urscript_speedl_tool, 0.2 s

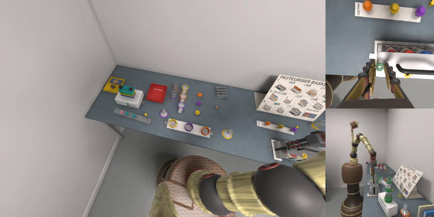R 795 758 142, 0 100 0, 99 0 -15, 22. Base. Camera 893, 0 88 47, 100 0 0

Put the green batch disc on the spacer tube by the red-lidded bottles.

speedl(in_tool([-0.004, -0.001, 0.021, 0.00, 0.00, 0.00]), a=5)
rq_move(222)
set_base([0.000, 0.000, 0.00])
